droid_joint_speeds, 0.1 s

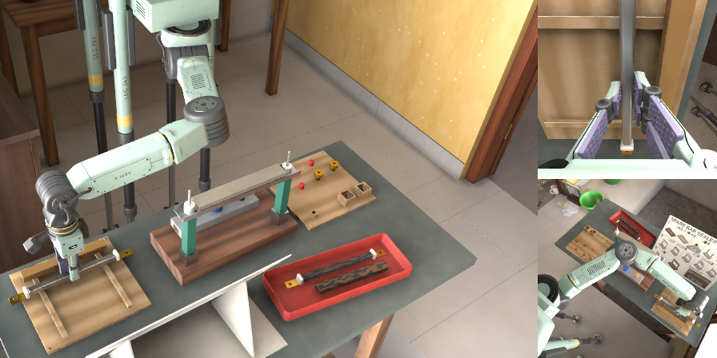R joints 14 99 100 78 79 83 -3, 590 -480 33, 0 1 -100, -100 -3 0, 15. Torso joints 618. Base. Camera 1525 -690 1166, -58 46 -67, 55 83 10

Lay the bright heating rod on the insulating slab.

[-0.29, 0.19, -0.14, 0.28, -0.13, 0.11, 0.00, 0.94, 0.001, 0.000, 0.000, 0.00]
